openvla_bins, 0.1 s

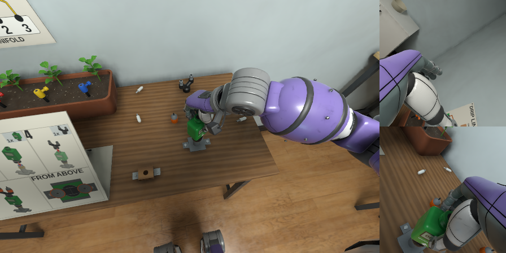R 24 -14 501, 0 53 85, -68 -62 39, 41, tips 15 15 125, 21 71 125, 4 72 125, -13 72 122. L -447 -143 -36, -51 -66 55, 83 -55 10, 96, tips 15 12 123, 21 -106 124, 4 -106 125, -13 -107 122. Base. Head -13 58. Camera 561, 0 -53 -85

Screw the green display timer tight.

128 128 128 128 135 140 68 128 131 126 128 124 127 128 124 128 128 128 128 128 128 128 128 128 128 255 128 128 128 128 128 128 128 128 128 128 128 128 128 128 128 128 128
